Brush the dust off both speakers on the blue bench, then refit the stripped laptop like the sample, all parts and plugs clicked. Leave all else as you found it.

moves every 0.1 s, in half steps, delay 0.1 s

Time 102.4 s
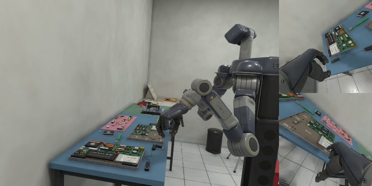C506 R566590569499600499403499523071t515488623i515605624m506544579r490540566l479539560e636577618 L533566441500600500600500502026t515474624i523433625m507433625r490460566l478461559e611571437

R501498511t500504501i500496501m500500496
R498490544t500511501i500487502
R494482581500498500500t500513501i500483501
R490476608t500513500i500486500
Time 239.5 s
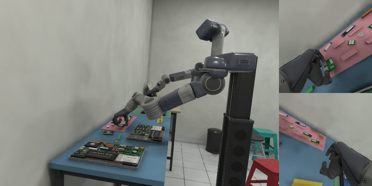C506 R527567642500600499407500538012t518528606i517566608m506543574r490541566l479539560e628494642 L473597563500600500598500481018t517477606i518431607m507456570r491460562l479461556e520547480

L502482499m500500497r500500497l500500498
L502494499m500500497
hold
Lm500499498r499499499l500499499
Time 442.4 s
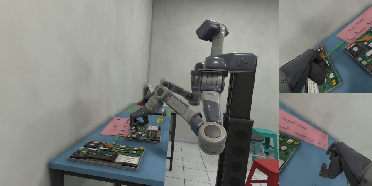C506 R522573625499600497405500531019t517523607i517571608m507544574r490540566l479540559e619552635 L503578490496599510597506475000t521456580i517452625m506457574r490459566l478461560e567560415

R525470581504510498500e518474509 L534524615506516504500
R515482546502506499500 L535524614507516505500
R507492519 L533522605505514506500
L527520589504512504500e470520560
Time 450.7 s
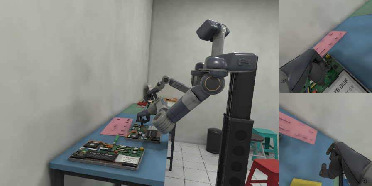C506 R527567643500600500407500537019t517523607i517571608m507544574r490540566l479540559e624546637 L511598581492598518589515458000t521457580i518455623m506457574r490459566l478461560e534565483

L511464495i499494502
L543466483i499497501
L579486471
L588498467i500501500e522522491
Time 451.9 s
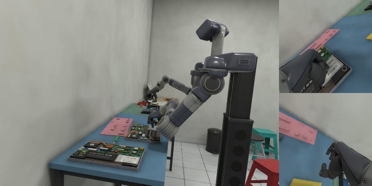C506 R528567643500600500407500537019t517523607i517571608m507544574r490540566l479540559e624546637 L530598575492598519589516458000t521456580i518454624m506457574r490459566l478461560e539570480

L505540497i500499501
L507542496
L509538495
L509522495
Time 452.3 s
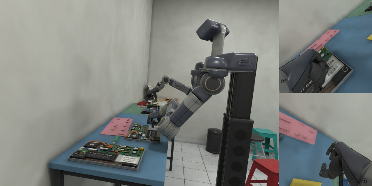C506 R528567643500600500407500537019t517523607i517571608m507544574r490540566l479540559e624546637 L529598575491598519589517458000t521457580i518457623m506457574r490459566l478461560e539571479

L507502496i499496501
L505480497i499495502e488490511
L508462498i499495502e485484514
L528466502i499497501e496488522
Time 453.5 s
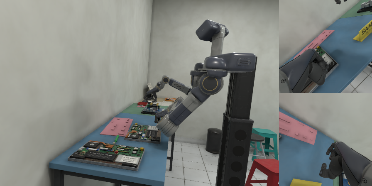C506 R527567643500600500407500537019t517523607i517571608m507544574r490540566l479540559e624546637 L542597578493598517589514458000t521456580i517454624m506457574r490459566l478461560e541570487

L503528496
L504534498i500498501
L505540497
Li499494502
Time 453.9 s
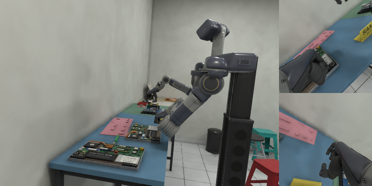C506 R528567643500600500407500537019t517523607i517571608m507544574r490540566l479540559e624546637 L542597578491598519589516458000t521457580i518457623m506457574r490459566l478461560e541571486

L509538495i499495502
L509522495i499493502
L509502495i499492503e495494507
L505484497e490488512
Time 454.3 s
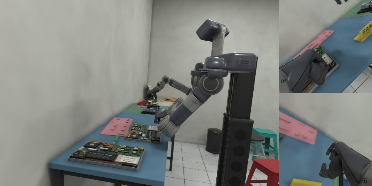C506 R527567643500600500407500537019t517523607i517571608m507544574r490540566l479540559e624546637 L542597578492598518589515458000t521456580i518455624m506457574r490459566l478461560e541571486

L502464499i499494502e489486514
L503452496i500499500e490484516
L503452496i500502499e490484516
L503464496e492488515
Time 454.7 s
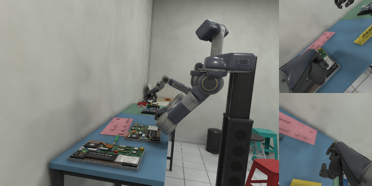C506 R527567643500600500407500537019t517523607i517571608m507544574r490540566l479540559e624546637 L542590578493598517589514458000t521456580i517450625m506457574r490459566l478461560e539568489

L501476497i500502499e494490510
L502486499i500501500
hold
L501498497
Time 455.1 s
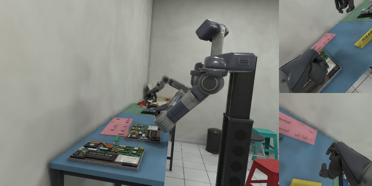C506 R527567644500600500407500537019t517523607i517571608m507544574r490540566l479540559e624546637 L543585578493598517589514457000t521456580i517452625m506457574r490459566l478461560e538566491

hold
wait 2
Rt504502501i499503502m500499501
Rt526515503i499518508m499499515r500499505l500499501
Rt544534496i501546505m497529546r498509535l499500516
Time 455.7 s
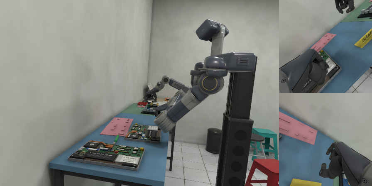C506 R527567643500600500407500537019t519524607i516573609m506543575r490540566l479540559e624546637 L542585578493598517589514457000t521456580i517452624m506457574r490459566l478461560e538566491

Rt545551482i504557494m497582544r494551554l492520540
Rt523559469i507551481m499602514r493595531l483563537
Rt498550469i509527484m501576486r495589501l479577512
Ri507511491r498551482l487559489
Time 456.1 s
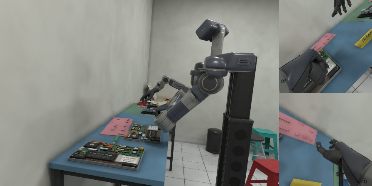C506 R527567643500600500407500537035t569590582i523640600m504641614r483624614l463594604e624546637 L542585578493598517589514457000t521456580i517452624m506457574r490459566l478461560e538566491

Rt492512492i503499501m500506494r500513491l496523487
Rt496495505i495477519m499479512r500495504
Rt493479513i491446530m499432514r502458516l503480511
Rt483465513i492420522m501404482r505415497l511443509
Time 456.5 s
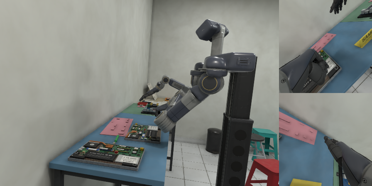C506 R527567643500600500407500537018t559599578i522629611m504634617r483633608l459616591e624546637 L542585578493598517589514457000t521456580i517452624m506457574r490459566l478461560e538566491

Rt471456503i497429507m503424454r506415460l517426480
Rt471463494i500458497m502465455r505449451l514445461
Rt480477494i501489498r502486467l510479462
Rt490488498i500499500m500499493
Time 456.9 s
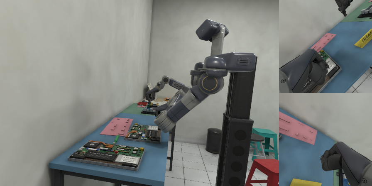C506 R527567643500600500407500537000t529550585i517547624m506544577r490540573l477538566e624546637 L542585578493598517589514457000t521456580i517452624m506457574r490459566l478461560e538566491

Rt494496497r500500494l501500493
R492502479500490500500t498498498r500501495 L494496479500498500500
R474510448500472500500t499499498 L481492445499494498500
R455518420500458500500r500500499 L468490415498492496500e498520434
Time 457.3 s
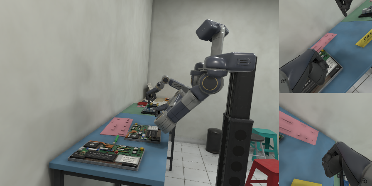C506 R526568641500600500405500532000t523544583i517548625m506543574r490540567l478538560e623546637 L541584575493598517590514459000t521456580i517452624m506457574r490459566l478461560e538567490

R444522403500448500500t499500498 L461488396496490497500e501520417
R441524396500442500500 L457486389496490497500e509518411
R442522395500442500500t499500499 L457484389496490497500e517516406
R443524396500442500500 L459486388496490497500e525512407
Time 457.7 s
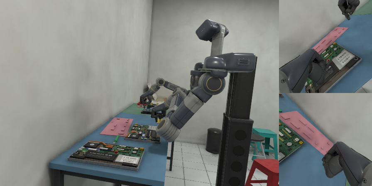C506 R512574616501600500401501486000t522544581i517547624m506543574r490540566l478538559e608548639 L531581549494599515593511466000t521456580i517452624m506457574r490459566l478461560e540572467

R443524396501442502500 L458486387495490498500e531508406
R442524395499442503500 L458486387494490496500e536504408
R442522395498442501500 L458486387496490496500e540496410
R443522396500444500500 L457486387496490497500e544492410
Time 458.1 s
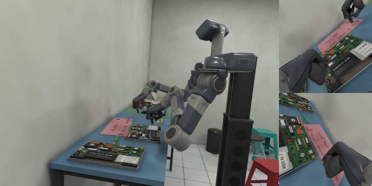C506 R501579596501600500414501449000t521544581i517547624m506543574r490540566l478538559e594547639 L524578528496599512596508472000t521456580i517452624m506457574r490459566l478461560e547573451

R441524396501444502500 L457486387495490498500e552488416
R441524396499442503500 L456486386495488498500e555484423
R443524396498442501500 L457486387496488497500e557482431
R445522400498444501500 L457484387496490497500e557480440
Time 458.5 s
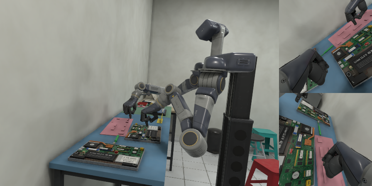C506 R488584573501600500444501417000t521544581i517547624m506543574r490540566l478538559e571545632 L514576503497600509598505479000t521456580i517452624m506457574r490459566l478461560e558571432

R448520405501448502500 L457484387495490498500e553480449
R460516426501460502500 L459486388495488498500e548480458
R478510457498476501500 L459486388496488497500e540478464
R492502484499490503500 L458484391497490499500e532476466
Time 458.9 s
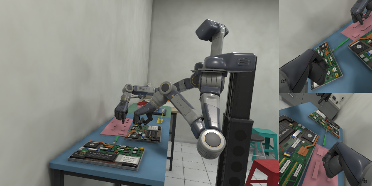C506 R478589555501600500475501403000t521544581i517547624m506543574r490540566l478538559e550542616 L505573478498600506599503487000t521456580i517452624m506457574r490459566l478461560e571567421

R501498497499496503500 L459484393496490500500e523476470
R503498501 L458484391495488498500e513474473
L458484391495488498500e508472476
L458486396496490500500e504474478
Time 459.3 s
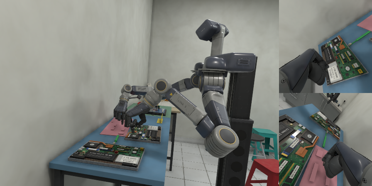C506 R477589554500600500478500402000t521544581i517547624m506543574r490540566l478538559e548541614 L495569450499600502600501496000t521456580i517452624m506457574r490459566l478461560e578560413

L462488403497492499500e500474478
L473488424497492499500
L487492457
L495496485
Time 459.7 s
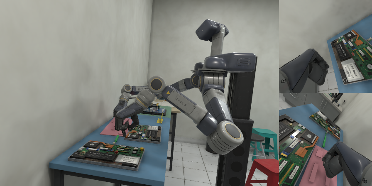C506 R477589553500600500478500402000t521544581i517547624m506543574r490540566l478538559e548541614 L489567433500600501600500501000t521456580i517452624m506457574r490459566l478461560e578556410

hold
L503498501
hold
hold
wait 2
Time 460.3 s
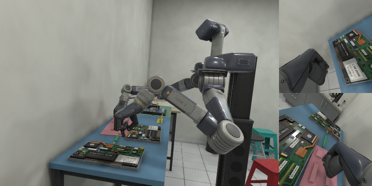C506 R477589554500600500478500402000t521544581i517547624m506543574r490540566l478538559e548541614 L488567432500600501600500502000t521456580i517452624m506457574r490459566l478461560e578555409

L502498504
R503500505 L503498505
L503498505
hold
hold
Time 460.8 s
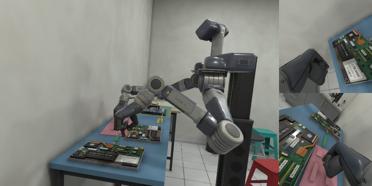C506 R477589554500600500478500402000t521544581i517547624m506543574r490540566l478538559e548542614 L488567433500600501600500502000t521456580i517452624m506457574r490459566l478461560e577555409

hold
R523498493497518499500
R545496482492536502500
R559496475487548502500
R566496471487556500500
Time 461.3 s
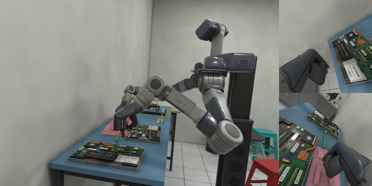C506 R481589552500600497466497406000t521544581i517547624m506543574r490540566l478538559e554545618 L488567433500600501600500502000t521456580i517452624m506457574r490459566l478461560e577555410

R569494468486558498500e568538528
R568494466483556497500e564538515
R559496470485548496500
R545498477489538496500
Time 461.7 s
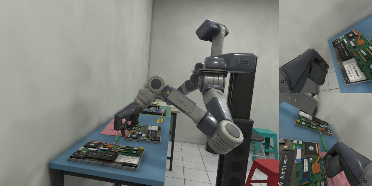C506 R496588545497599487430489430000t521544581i517547624m506543574r490540566l478538559e569554625 L488567433500600501600500502000t521456580i517452624m506457574r490459566l478461560e577555409

R526504489495522498500
R512508496497508499500
R504510500
R503508501
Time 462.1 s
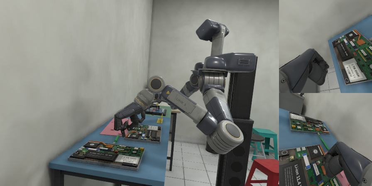C506 R502589542496598482418486445000t521544581i517547624m506543574r490540566l478538559e576561623 L488567433500600501600500502000t521456580i517452624m506457574r490459566l478461560e577555410

R501502502500500500500
hold
hold
R503500501
R502504499
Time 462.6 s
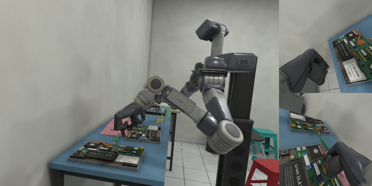C506 R502590542496598482418486445000t521544581i517547624m506543574r490540566l478538559e576561623 L488567433500600501600500502000t521456580i517452624m506457574r490459566l478461560e577555410

R504518498
R503534496
R502534499
R503526501
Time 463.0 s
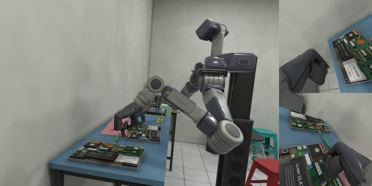C506 R502594541496598482418486445000t521544581i517547624m506543574r490540566l478538559e577563622 L488567433500600501600500502000t521456580i517452624m506457574r490459566l478461560e577555410

R503522501
R504528503
R504534503
R504538503
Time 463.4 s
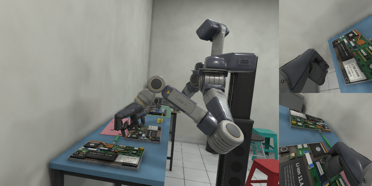C506 R502596541494598481418484445000t521544581i518546624m506543574r490540566l478538559e579564621 L489566433500600501600500502000t521456580i517452624m506457574r490459566l478461560e577555410

R506540504504500496500
R506536504
R506520504e495498503
R506502504i499503501e488490506
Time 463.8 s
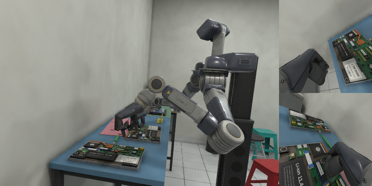C506 R501596541493598480418483445000t521544581i518545624m506543574r490540566l478538559e580565620 L489567433500600501600500502000t521456580i517452624m506457574r490459566l478461560e577555410

R504486503i499504501
R504472503
R504458500i500502501
R504454500
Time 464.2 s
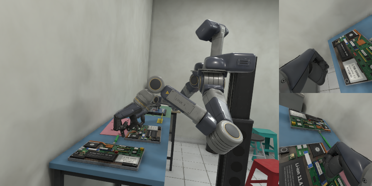C506 R502594541496598482418486445000t521544580i517547624m506543574r490540566l478538559e577563622 L488567433500600501600500502000t521456580i517452624m506457574r490459566l478461560e577555409

R503462501i500501500
R502474499i500499500
R501486502
hold
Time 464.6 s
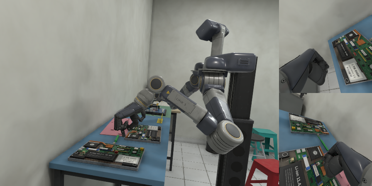C506 R502585541495598482418486445000t521544580i517548625m506543574r490540566l478538559e574560623 L488567433500600501600500502000t521456580i517452624m506457574r490459566l478461560e577555409

R503498501
hold
hold
hold
R503516501
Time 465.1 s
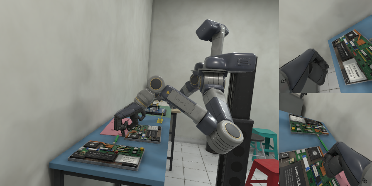C506 R502585541495598482418486445000t521544580i517548625m506543574r490540566l478538559e574560623 L488567433500600501600500502000t521456580i517452624m506457574r490459566l478461560e577555409

R504534503
R504540503
R504536503498500501500e517510498
R504530500
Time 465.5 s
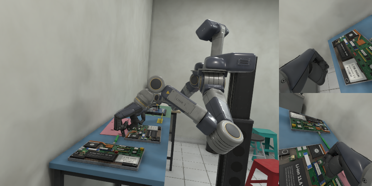C506 R502592541496598482418486445000t521544580i517548625m506543574r490540566l478538559e577562622 L488567433500600501600500502000t521456580i517452624m506457574r490459566l478461560e577555409

R503520501
R503512501
R503506501
R503504501
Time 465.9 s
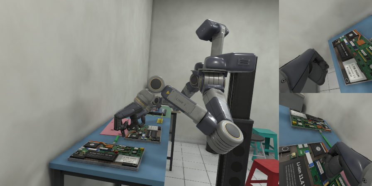C506 R502596541495598482418486445000t521544580i517548624m506543574r490540566l478538559e579564621 L488567433500600501600500502000t521456580i517452624m506457574r490459566l478461560e577555409

hold
hold
R503508501
R503512501
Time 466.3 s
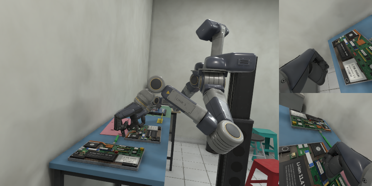C506 R502596541495598481418485445000t521544580i517547624m506543574r490540566l478538559e579564621 L488567433500600501600500502000t521456580i517452624m506457574r490459566l478461560e577555410

R504514503
R504516503
hold
hold
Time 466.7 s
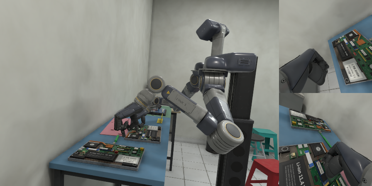C506 R502596541494598481418484445000t521544580i517547624m506543574r490540566l478538559e579564621 L488567433500600501600500502000t521456580i517452624m506457574r490459566l478461560e577555410

hold
R505520502
R506522504
R508524503
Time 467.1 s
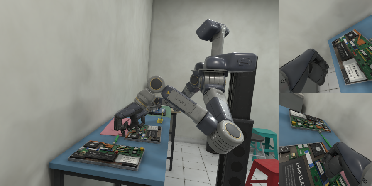C506 R502596541494598481418484445000t521544580i517547624m506543574r490540566l478538559e580564621 L488567433500600501600500502000t521456580i517452624m506457574r490459566l478461560e577555410

R506526504i499501500
hold
hold
R506532504i500499500
R509534504i499500500
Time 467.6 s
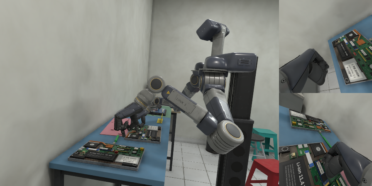C506 R502596541493598480418483445000t521544580i517548624m506543574r490540566l478538559e580564621 L488567433500600501600500502000t521456580i517452624m506457574r490459566l478461560e577555410

R509536504i500499500
R506536504i499502500
R506536504i499503501
hold
